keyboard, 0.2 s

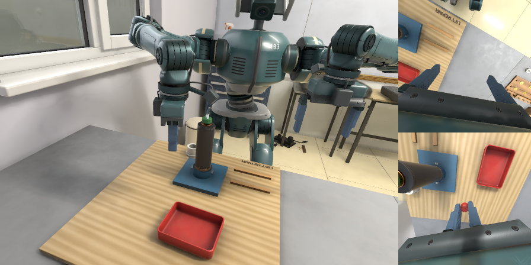R -46 277 479, 0 100 1, 3 1 -100, 17. L 325 226 506, 0 100 0, 100 0 -10, 110. Base. Camera 456, 3 45 89, 100 -7 0

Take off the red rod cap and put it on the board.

R> a6 f30 s7 e8 x16
